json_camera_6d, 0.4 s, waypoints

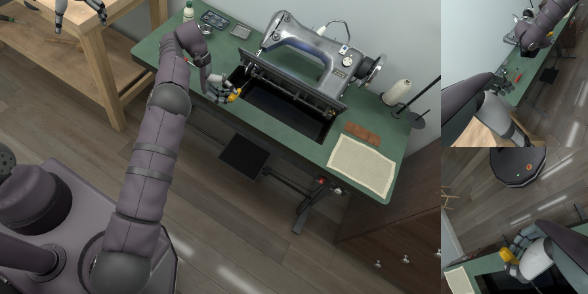R 41 -184 988, 86 44 25, -49 62 62, 16, tips 15 25 140, 22 56 140, 5 55 140, -13 52 136, -27 53 120. L -434 -377 856, -14 48 87, -87 37 -34, 114, tips 15 25 137, 21 -109 140, 4 -110 141, -13 -110 136, -28 -109 119. Camera 1646, 14 -48 -87
{"right": {"position": [0.041, -0.184, 0.988], "rotation": [-0.119, 0.653, -0.748, -0.490, 0.616, 0.616], "gripper": 0.016, "thumb": [0.015, 0.025, 0.140], "index": [0.022, 0.056, 0.140], "middle": [0.005, 0.055, 0.140], "ring": [-0.013, 0.052, 0.136], "little": [-0.027, 0.053, 0.120]}, "left": {"position": [-0.434, -0.377, 0.856], "rotation": [0.481, 0.798, -0.362, -0.866, 0.368, -0.340], "gripper": 0.114, "thumb": [0.015, 0.025, 0.137], "index": [0.021, -0.109, 0.140], "middle": [0.004, -0.110, 0.141], "ring": [-0.013, -0.110, 0.136], "little": [-0.028, -0.109, 0.119]}}

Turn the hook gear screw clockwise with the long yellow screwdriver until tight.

{"right": {"position": [0.046, -0.184, 0.995], "rotation": [-0.119, 0.653, -0.748, -0.490, 0.616, 0.616], "gripper": 0.001, "thumb": [0.016, 0.056, 0.129], "index": [0.020, 0.041, 0.134], "middle": [0.005, 0.042, 0.133], "ring": [-0.012, 0.048, 0.135], "little": [-0.027, 0.053, 0.120]}, "left": {"position": [-0.434, -0.376, 0.856], "rotation": [0.481, 0.798, -0.362, -0.866, 0.367, -0.340], "gripper": 0.114, "thumb": [0.015, 0.025, 0.138], "index": [0.021, -0.110, 0.140], "middle": [0.004, -0.110, 0.141], "ring": [-0.013, -0.110, 0.136], "little": [-0.028, -0.111, 0.118]}}
